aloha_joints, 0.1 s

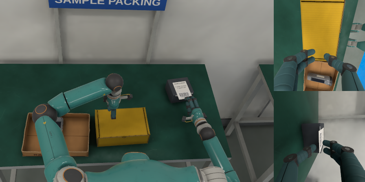R joints 13 38 -6 98 21 -16 16, 587 -350 861, 97 15 -20, 20 5 98, 17, tips 0 -17 145, 12 16 146, -12 18 146. L joints 84 39 -57 97 -101 100 -106, 470 57 958, 5 -2 -100, -100 -2 -5, 23, tips 0 21 145, 12 -19 146, -12 -19 146. Torso joints 472. Base. Camera -393 185 2250, 60 -16 -79, -11 -99 11
[1.466, 0.673, -0.991, 1.697, -1.757, 1.744, -1.859, 0.18, 0.000, 0.021, 0.145, 0.012, -0.019, 0.146, -0.012, -0.019, 0.146, 0.220, 0.666, -0.104, 1.712, 0.364, -0.286, 0.279, 0.14, 0.000, -0.017, 0.145, 0.012, 0.016, 0.146, -0.012, 0.018, 0.146, 0.472, 0.000, 0.000, 0.000]

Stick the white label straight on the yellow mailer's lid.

[1.466, 0.673, -0.991, 1.697, -1.757, 1.744, -1.859, 0.18, 0.000, 0.021, 0.145, 0.012, -0.020, 0.146, -0.012, -0.019, 0.146, 0.262, 0.650, -0.115, 1.654, 0.372, -0.266, 0.284, 0.14, 0.000, -0.018, 0.145, 0.012, 0.017, 0.147, -0.012, 0.017, 0.147, 0.472, 0.000, 0.000, 0.000]
